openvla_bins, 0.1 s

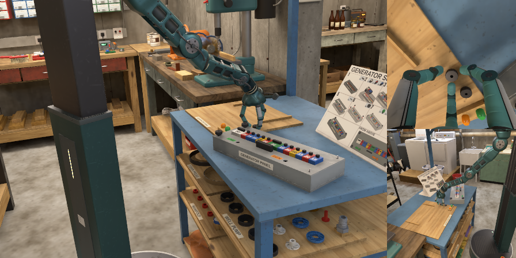R 266 -21 1616, 14 92 36, -72 34 -60, 39, tips 0 -28 152, 24 14 152, -24 14 152. Base. Camera 576, -6 -94 -34

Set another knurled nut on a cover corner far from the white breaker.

128 128 128 128 128 128 67 128 128 128 128 128 128 128 128 128 128 128 128
